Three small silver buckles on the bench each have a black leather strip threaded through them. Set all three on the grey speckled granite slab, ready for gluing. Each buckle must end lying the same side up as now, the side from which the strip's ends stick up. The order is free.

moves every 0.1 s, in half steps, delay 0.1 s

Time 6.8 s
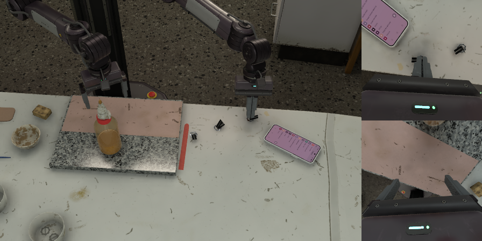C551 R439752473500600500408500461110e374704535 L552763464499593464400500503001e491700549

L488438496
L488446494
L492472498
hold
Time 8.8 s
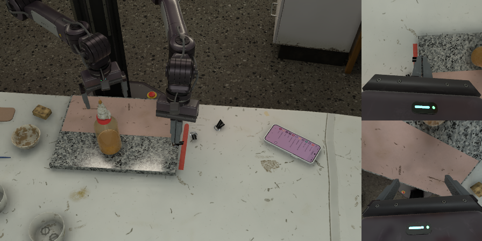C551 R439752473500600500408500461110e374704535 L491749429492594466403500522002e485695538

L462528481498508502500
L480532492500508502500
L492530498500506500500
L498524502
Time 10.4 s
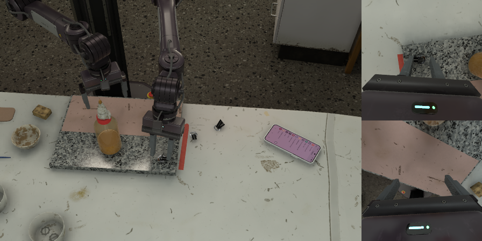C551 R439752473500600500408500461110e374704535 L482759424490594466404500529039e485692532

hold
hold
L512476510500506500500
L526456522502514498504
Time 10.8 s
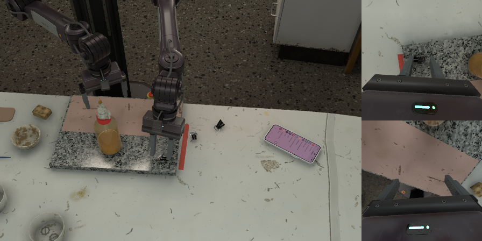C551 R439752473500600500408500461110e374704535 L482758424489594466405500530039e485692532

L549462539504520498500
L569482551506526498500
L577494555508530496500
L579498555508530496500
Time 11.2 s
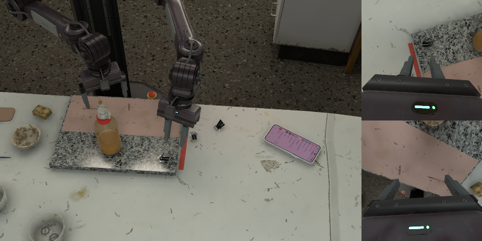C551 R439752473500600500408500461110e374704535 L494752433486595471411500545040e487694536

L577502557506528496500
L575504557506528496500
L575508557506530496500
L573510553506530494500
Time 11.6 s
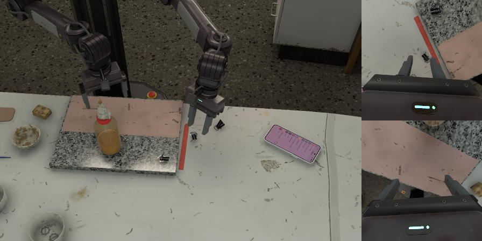C551 R439752473500600500408500461110e374704535 L511753446483596480423500564043e491695539

L561516545506528494500
L547516535506526494500
L526508520504516496500
hold
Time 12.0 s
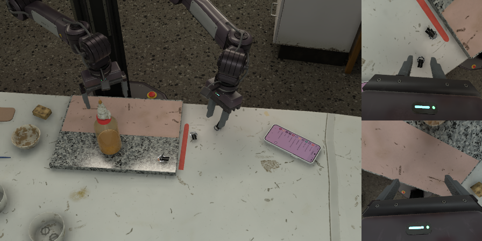C551 R439752473500600500408500461110e374704535 L524756454483598487438500579043e498694539

L498498502500500500500
hold
hold
hold
L498520502
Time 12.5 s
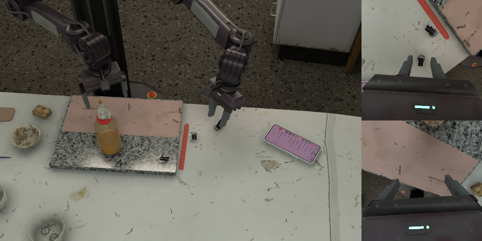C551 R439752473500600500408500461110e374704535 L524756455483598487439500579043e499694539

L498540502
L500542504
L500532502
L498524502
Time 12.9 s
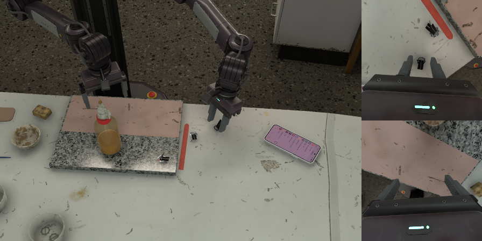C551 R439752473500600500408500461110e374704535 L524763455483598488439499579043e502694540

L498516502
hold
hold
hold
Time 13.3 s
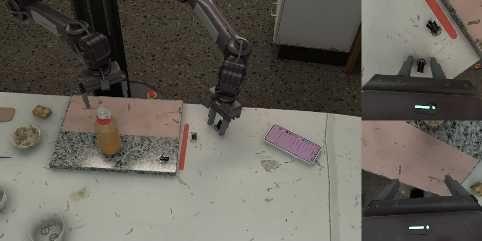C551 R439752473500600500408500461110e374704535 L524767455484598487439500579043e503693540

L498504502500500500476
hold
hold
hold
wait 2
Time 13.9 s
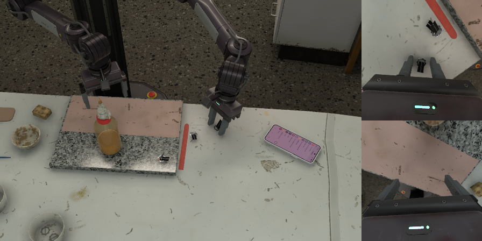C551 R439752473500600500408500461110e374704535 L524767455484598487438500579033e503693540

hold
hold
L498500504500502500495
L496484504
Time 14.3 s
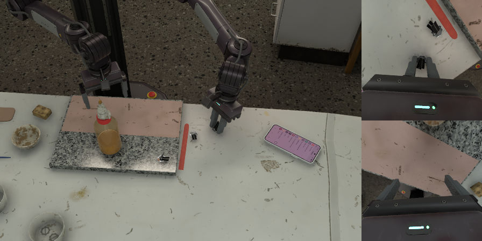C551 R439752473500600500408500461110e374704535 L524767455484598487438500579023e503693540

L496464504500500500500
L490446500
L488448496
L492474498
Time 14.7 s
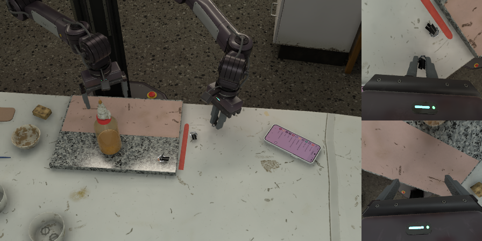C551 R439752473500600500408500461110e374704535 L523760455483598487439500579018e500694540

hold
hold
hold
L498498502
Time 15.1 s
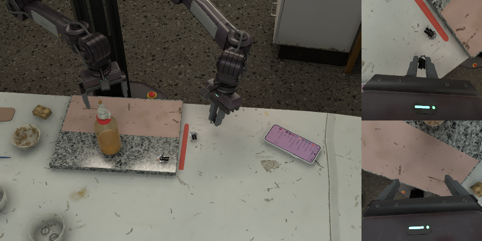C551 R439752473500600500408500461110e374704535 L522757454483598487439500579018e499694539

L498502502
L498516502
L498530502
L498532502
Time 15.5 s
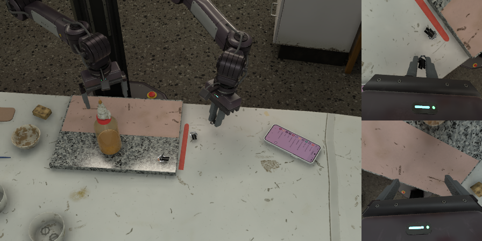C551 R439752473500600500408500461110e374704535 L522759454483598487439500579018e500694539

L500526502
L500518502
L498512502500500500524
L498506502
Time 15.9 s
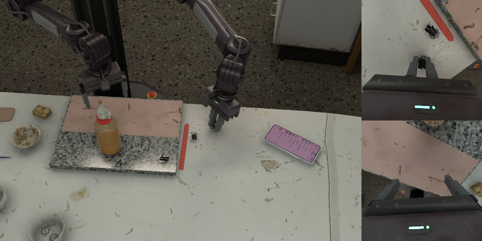C551 R439752473500600500408500461110e374704535 L522765454483598487439500579018e502694540

hold
hold
hold
hold
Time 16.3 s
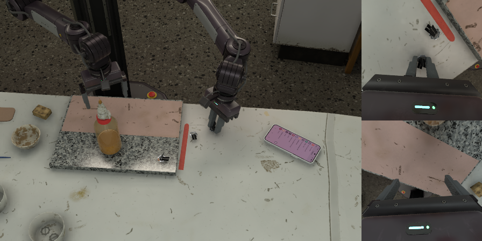C551 R439752473500600500408500461110e374704535 L522766454483598488439500579028e502694540

hold
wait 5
L498498500
L496498500
hold
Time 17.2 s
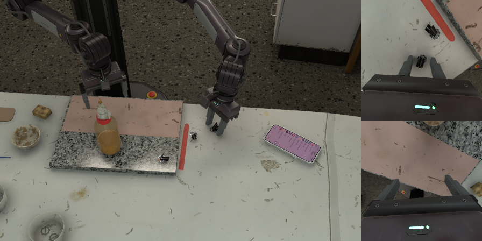C551 R439752473500600500408500461110e374704535 L522766454483598488439500579042e502694540

hold
L498496502498498500500
L500492502496484502500
L500488502494470506500
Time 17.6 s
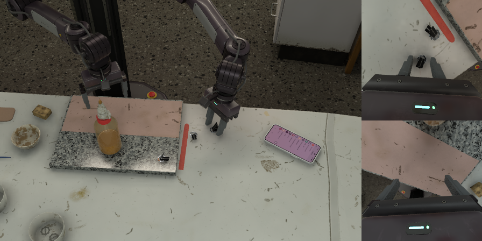C551 R439752473500600500408500461110e374704535 L522766454483598486437500578042e502694540

L498486502492464508500
L498490500492464508500
L500494500492464506500
L500496500492462506500
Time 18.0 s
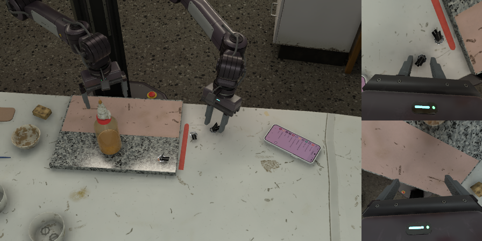C551 R439752473500600500408500461110e374704535 L522763454483596476419500558042e497697545

L502498500492462506500
L502498500492466504500
L500498502494480502500
hold
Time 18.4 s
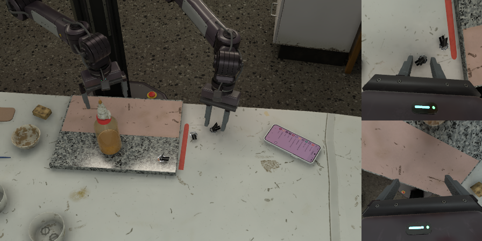C551 R439752473500600500408500461110e374704535 L523763454487593467406500535042e492700550

hold
L500498500500500500460
L500498500500500500460
L498498502500500498460
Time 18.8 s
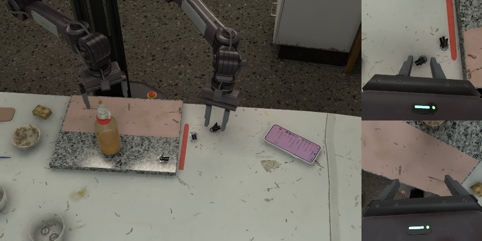C551 R439752473500600500408500461110e374704535 L523763454487593466406500534042e492700551

hold
hold
L500498502500500500474
hold
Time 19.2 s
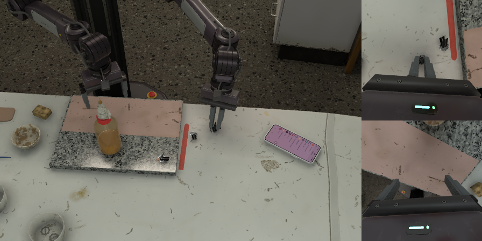C551 R439752473500600500408500461110e374704535 L523763454488593466406500534005e492701551

hold
L498494500
L498480500
L498462500
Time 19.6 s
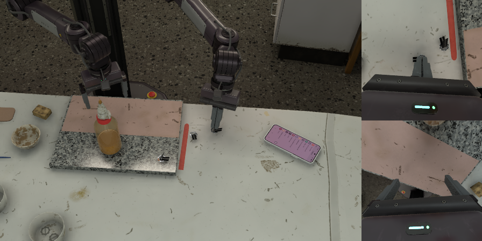C551 R439752473500600500408500461110e374704535 L523763454488593466406500534001e492701551

L492444500
L486438498
L488458498
hold
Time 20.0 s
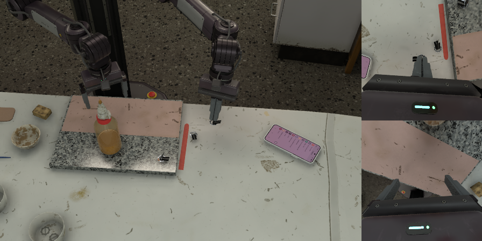C551 R439752473500600500408500461110e374704535 L521751453488593466406501534001e488700550

hold
hold
hold
hold
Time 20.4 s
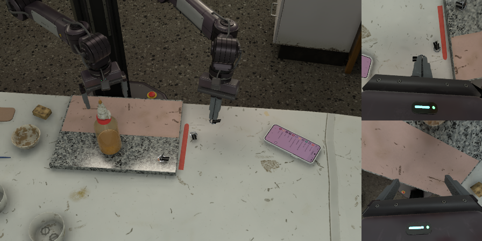C551 R439752473500600500408500461110e374704535 L521751453488593466406500534001e487700549

L468492487500506500504
L438486473500510502500
L421486465500512500500
L411490461500512500500
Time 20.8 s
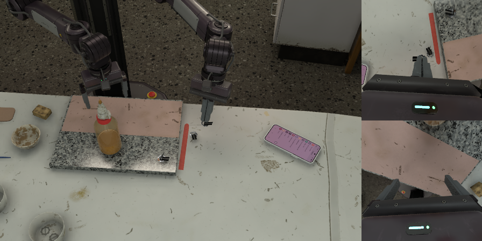C551 R439752473500600500408500461110e374704535 L513749449486593467408500539001e486700548

L411492461498512500500
L417496465498512500500
L426502469500514500500
L436510473500514500500e510486472
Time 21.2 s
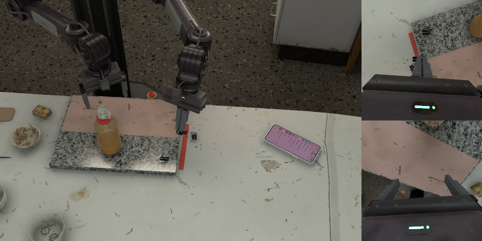C551 R439752473500600500408500461110e374704535 L494748440483593468412500547002e484698544

L450520479500512500500
L466530487500512500500
L480532494498510502500
L492530498498508502500
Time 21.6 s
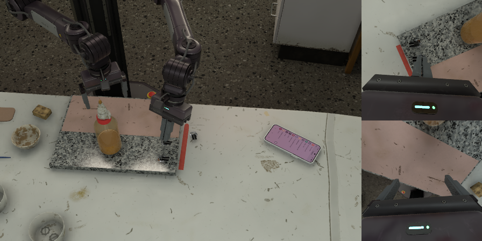C551 R439753472500600500408500461110e374704535 L484754435481593470417500555002e486696540

L498522502
L500514502500502500537
L500508504
hold
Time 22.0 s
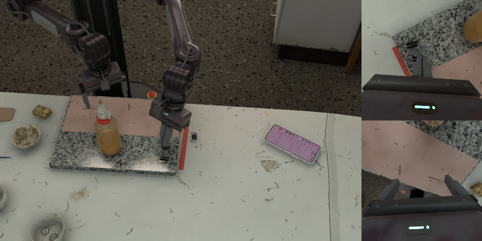C551 R439752473500600500408500461110e374704535 L484759435479593471418500558002e488695539

L500498502
hold
hold
hold
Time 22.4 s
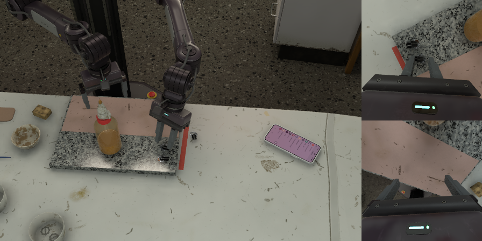C551 R439752473500600500408500461110e374704535 L484759435479593471418500558038e488695539

hold
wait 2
L506474506498504500500
L516454512496512502504
L540464525494522504500
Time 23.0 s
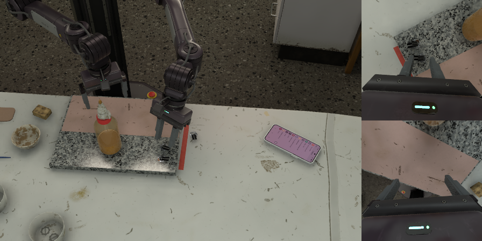C551 R439752472500600500408500461110e374704535 L485755435478593470420501560039e487696539

L561484537494528506500
L571502541494532508500
L567512539494532508500
L555516535494532508500
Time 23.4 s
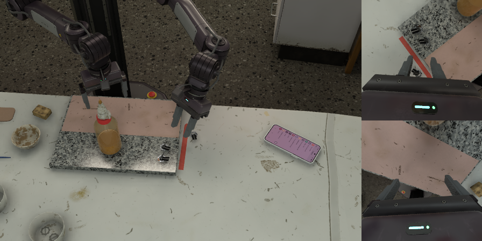C551 R439752473500600500408500461110e374704535 L498753443467590471434500575043e489695539

L542514527494530508500
L520506514498518506500
L506500506500506502500
hold
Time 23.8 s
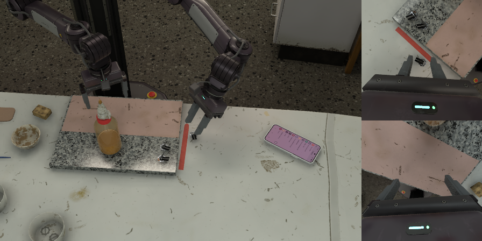C551 R439752473500600500408500461110e374704535 L505756447458587475449500586043e497692535

hold
L498516502
L498534502
L500534502
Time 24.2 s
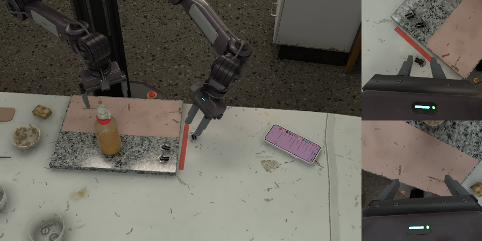C551 R439752473500600500408500461110e374704535 L505758448458587475449500586043e498692535

L500524502
L498512502
hold
hold
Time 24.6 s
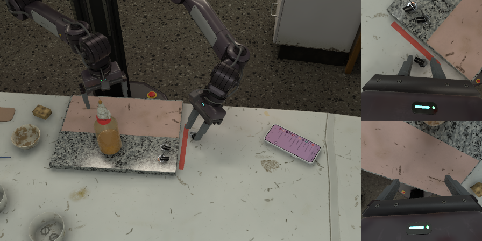C551 R439752473500600500408500461110e374704535 L505763448458587475449500586043e500692536

L500498502500500500460
L500498502500500500460
L500498502500500500460
L498498502
hold
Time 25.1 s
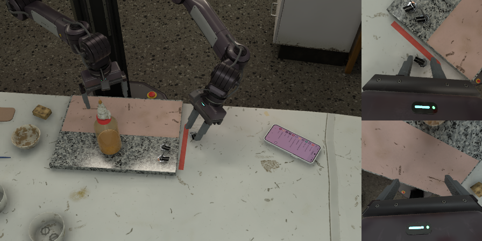C551 R439752473500600500408500461110e374704535 L505763448458587475449500586042e500692536

L498496502500500500473
hold
hold
L498496500
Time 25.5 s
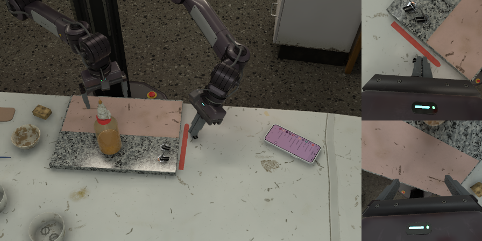C551 R439752473500600500408500461110e374704535 L505763448458587475449500586002e500692536

L498480500
L498462502
L492444500
L484438498
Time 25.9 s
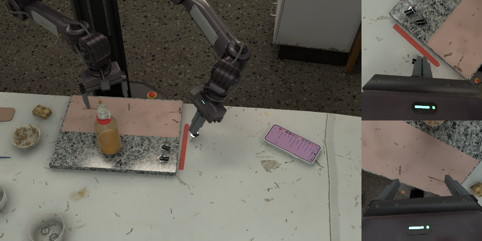C551 R439752473500600500408500461110e374704535 L505759447458587475448500586001e499692536

L488458498e480496486
L496484500500500500500
hold
L500498502
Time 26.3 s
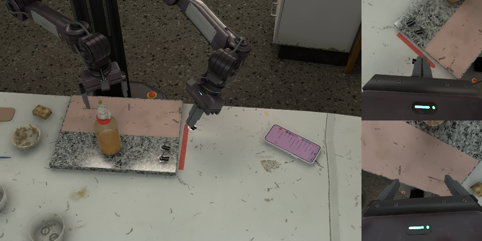C551 R439753473500600500408500461110e374705535 L503750447458587475448500586001e494692534

hold
hold
hold
L466492489500500500504
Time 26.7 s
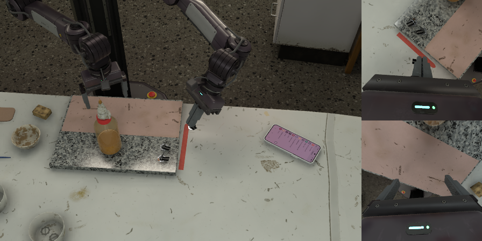C551 R439752473500600500408500461110e374704535 L503750447458587475448500586001e495692533

L430486477
L410486471
L404488468
L410494471
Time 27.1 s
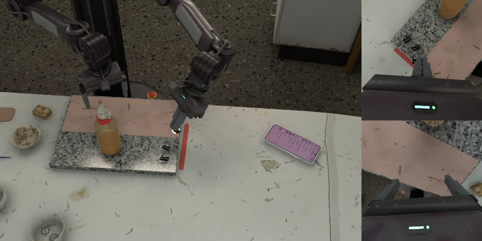C551 R439752473500600500408500461110e374704535 L489748441458587475448500586002e489692533

L422504475e494496494
L438518481e504494494
L456528485
L474534494
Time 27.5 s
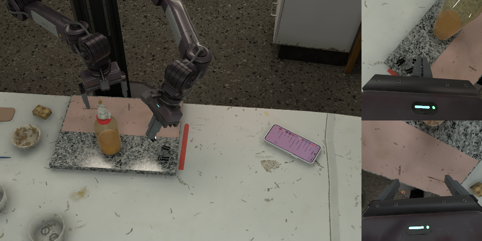C551 R439752473500600500408500461110e374704535 L473751435459588475448500586002e486691532

L490534500
L498526502
L502516502498500500537
L502508502
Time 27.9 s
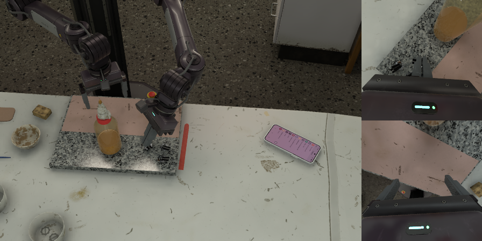C551 R439752473500600500408500461110e374704535 L470758434458587475449500586002e487691532

hold
hold
hold
hold
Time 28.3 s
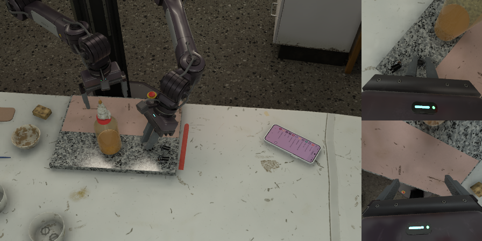C551 R439752473500600500408500461110e374704535 L471759434459587475448500586026e488691532

hold
hold
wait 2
L500460504
L500428506
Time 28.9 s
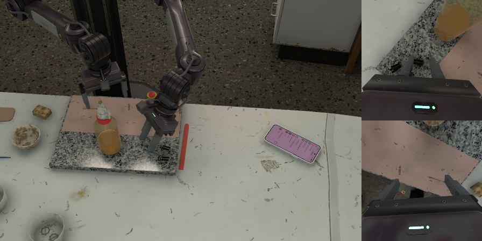C551 R439752473500600500408500461110e374704535 L471758435458587475449500586039e488691532

L500446504e512492488
Le540486483
L502498502e548484483
L500498502e544482485
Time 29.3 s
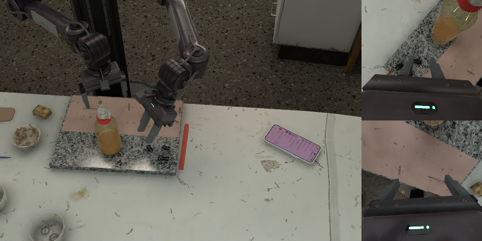C551 R438752473500600500408500461110e374704535 L470749435459587474448501586039e490691531

Le542480485
Le540480485
Le540478485
Le538476485
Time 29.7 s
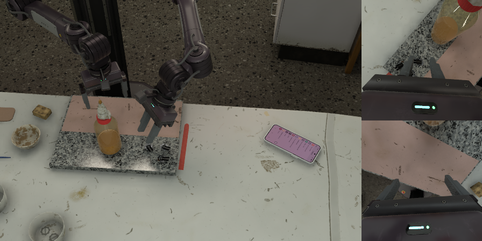C551 R439752473500600500408500461110e374704535 L470749435459587475448500586039e499687529

L500498502e534474485
Le532474485
Le532472483
Le530470482
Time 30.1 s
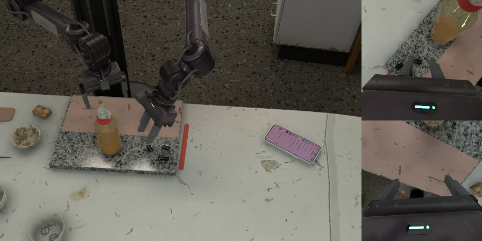C551 R439753473500600500408500461110e374704535 L471749435459587475448500586039e507682527

Le526470482
L498498504e524468482
Le524466482
Le520468482
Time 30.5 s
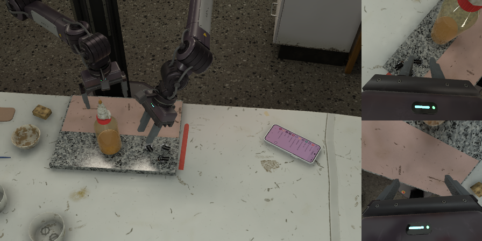C551 R439752473500600500408500461110e374704535 L471749435459587475448500586039e514676525

L500494504500500500504e518468484
L502458518e534474503
L501418536e550482521
L503414546
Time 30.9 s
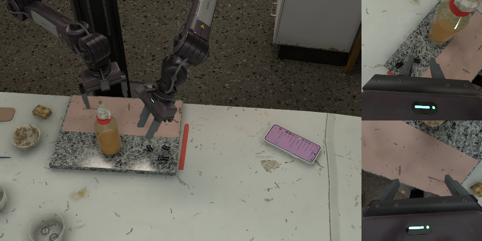C551 R439753472500600500408500461110e374704535 L471743437459588475448500585039e521670524

L503432546
L502462528
L498486510
hold
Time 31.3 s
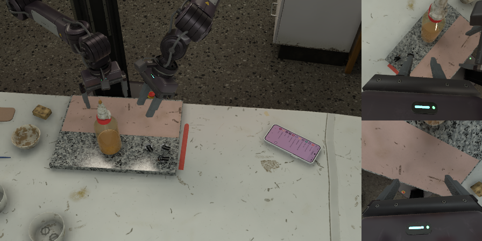C551 R439752473500600500408500461110e374704535 L472731445459587474448501585043e530668530

hold
hold
hold
hold
hold
